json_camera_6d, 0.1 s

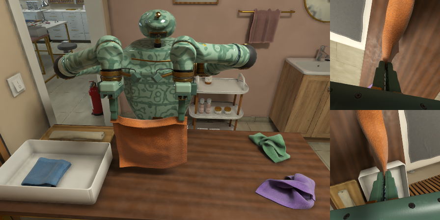R -170 17 726, 0 94 33, -5 33 -94, 4. L 55 21 715, -1 95 33, 5 -33 94, 4. Base. Camera 686, 0 -86 -51
{"right": {"position": [-0.170, 0.017, 0.726], "rotation": [0.999, 0.019, -0.050, -0.054, 0.327, -0.944], "gripper": 0.004}, "left": {"position": [0.055, 0.021, 0.715], "rotation": [-0.999, -0.020, 0.042, 0.046, -0.325, 0.944], "gripper": 0.004}, "base": [0.000, 0.000, 0.000]}

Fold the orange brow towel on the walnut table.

{"right": {"position": [-0.170, 0.017, 0.726], "rotation": [0.999, 0.019, -0.047, -0.051, 0.326, -0.944], "gripper": 0.001}, "left": {"position": [0.055, 0.021, 0.715], "rotation": [-0.999, -0.020, 0.039, 0.043, -0.325, 0.945], "gripper": 0.002}, "base": [0.000, 0.000, 0.000]}
